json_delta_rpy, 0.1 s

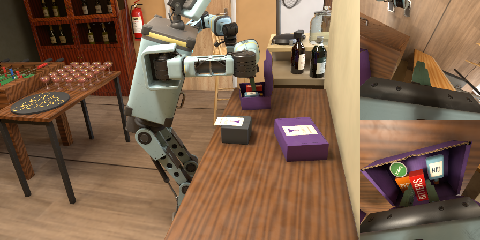R 447 9 80, 20 1 -98, 0 100 1, 30. L 346 309 124, 0 7 -100, -1 100 7, 0. Base. Camera 279 -1589 675, -13 89 -43, 99 10 -10

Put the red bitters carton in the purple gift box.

{"right": {"position": {"x": 0.3, "y": 0.2, "z": -14.5}, "grip": 0.26}}
